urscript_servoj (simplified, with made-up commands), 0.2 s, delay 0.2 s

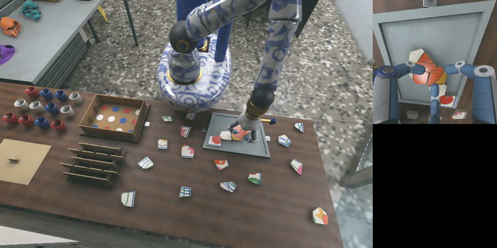R joints -94 48 -44 127 68 34 24, 257 293 40, 0 0 -100, 89 -45 0, 42, tips 0 -29 132, 26 14 132, -25 14 132. Torso joints 588. Base. Camera 684 108 753, -52 -8 -85, -15 99 0
servoj([-1.6445, 0.8418, -0.7631, 2.2225, 1.1900, 0.5848, 0.4247])
rq_move(180)
set_thumb([0.000, -0.029, 0.132])
set_index([0.026, 0.014, 0.132])
set_middle([-0.025, 0.014, 0.132])
set_torso([0.588])
set_base([0.000, 0.000, 0.0000])

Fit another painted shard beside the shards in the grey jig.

servoj([-1.3390, 0.8699, -0.7613, 2.1335, 1.1124, 0.6124, -0.0540])
rq_move(178)
set_thumb([0.000, -0.029, 0.133])
set_index([0.026, 0.015, 0.132])
set_middle([-0.026, 0.015, 0.133])
set_base([0.000, 0.000, -0.0001])
